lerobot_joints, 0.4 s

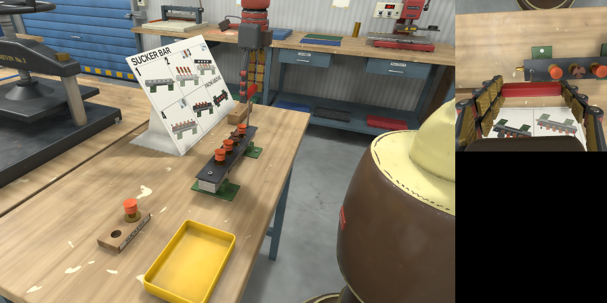R joints 23 3 29 103 -1 45 167, 481 -197 178, 0 -2 -100, 15 99 -2, 89. Torso joints 256. Camera 368 554 445, 19 -83 -53, -97 -24 2
{"j1.pos": 23.2, "j2.pos": 2.6, "j3.pos": 29.2, "j4.pos": 102.9, "j5.pos": -1.4, "j6.pos": 44.8, "j7.pos": 166.6, "grip.pos": 67, "t1.pos": 256.1}

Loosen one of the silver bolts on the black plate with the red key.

{"j1.pos": 23.6, "j2.pos": 2.1, "j3.pos": 29.4, "j4.pos": 103.5, "j5.pos": -0.4, "j6.pos": 43.9, "j7.pos": 115.3, "grip.pos": 58, "t1.pos": 256.0}
